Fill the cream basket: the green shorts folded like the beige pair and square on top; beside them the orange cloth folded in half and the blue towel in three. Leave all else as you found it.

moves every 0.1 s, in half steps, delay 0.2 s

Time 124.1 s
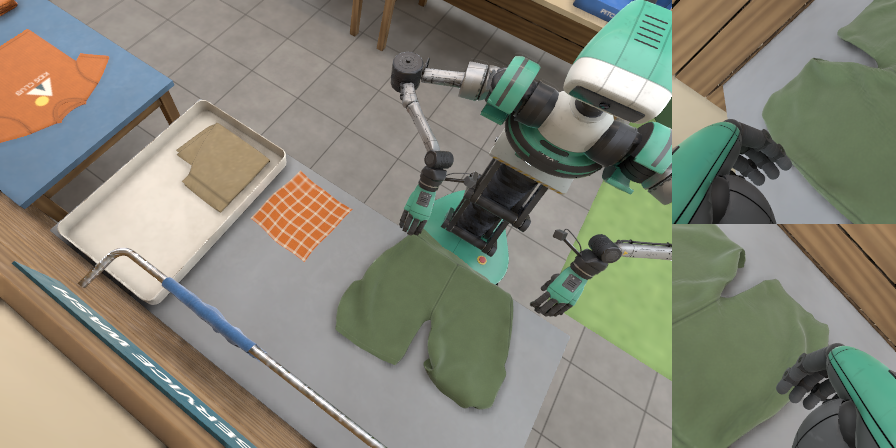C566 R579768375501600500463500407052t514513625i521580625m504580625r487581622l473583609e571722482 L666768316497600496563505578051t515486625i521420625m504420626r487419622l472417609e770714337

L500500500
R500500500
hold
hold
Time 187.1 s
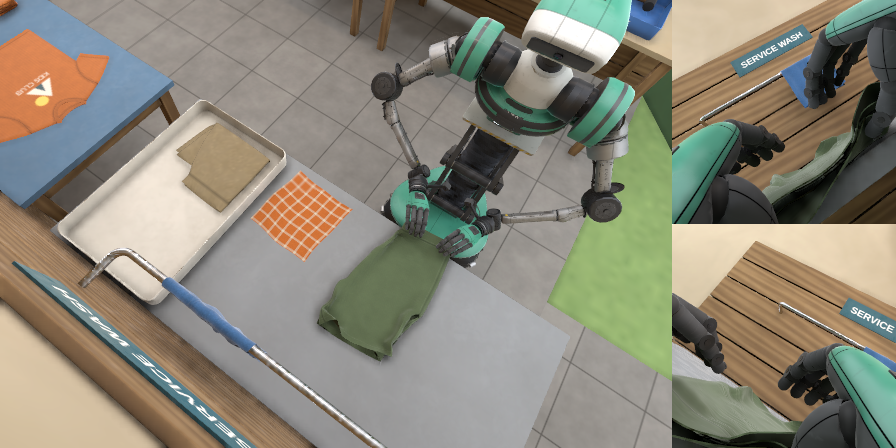C566 R587796379485553416491415448062t515508624i521585626m504586625r487586622l472588610e563758501 L611807369428553456545585528096t515510624i522397624m504396625r487396622l473401605e735768394

L496496495t500499500i499501501m500502500r500502500l499497499
L499494498
L502488499t500497501i500504501m500501500r500504500l500501500
L503484500i500502500m500502500r500502500l500501500
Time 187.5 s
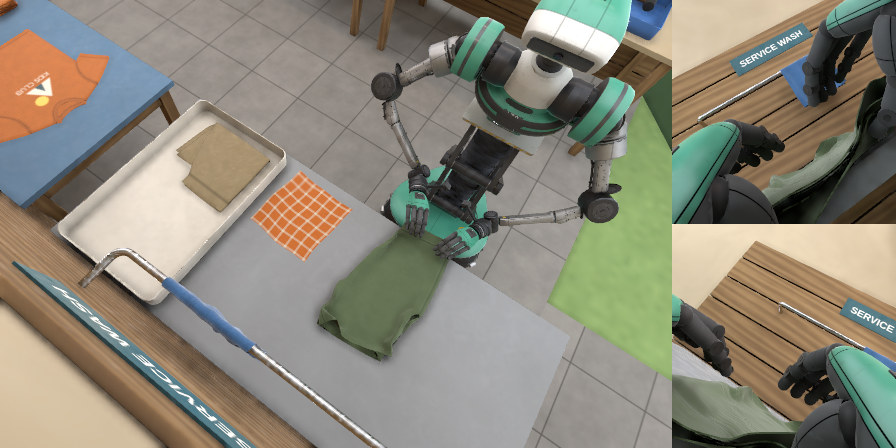C566 R587796379485553416491415448062t515508624i521585626m504586625r487586622l472588610e563758501 L608806366428553456545585528096t515509624i521397625m504397625r487397622l472399604e733768393

L503480500i500501500m500501500r500503500l500501501
L501478502t500493501i500501500m500502500r500504500l500502501
L501476502t500499500i500502500m500502500r500502500l500499500
L501478502t500497500i500503500r500503500l500501501
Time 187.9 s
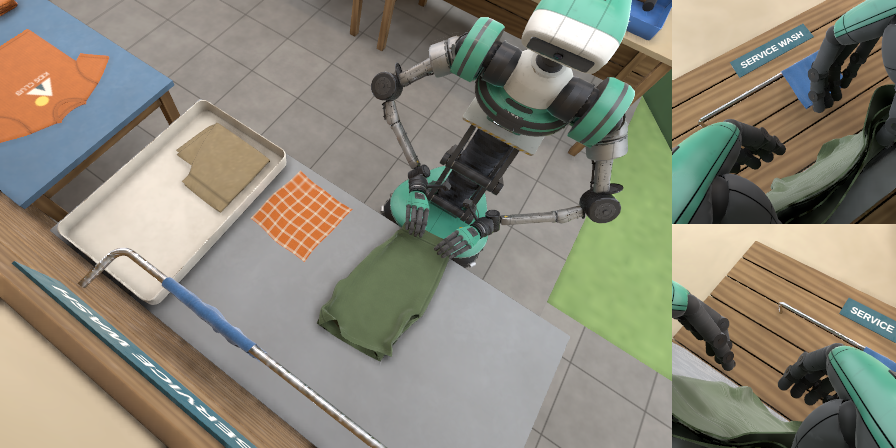C566 R587796379485553416491415448062t515508624i521585626m504586625r487586622l472588610e563758501 L609804366428553456545585528093t515507625i521400625m504399625r487400622l472400604e734768393

L501482502t500487501i500508501m500505500r500504500l500504502
L502488499t500499499i500502500m500504500r500501500l500501501
L500492500t500492501i500505501m500504501r500503500l500504502
Lt500506499i500498499m500501500r500499500l501500500
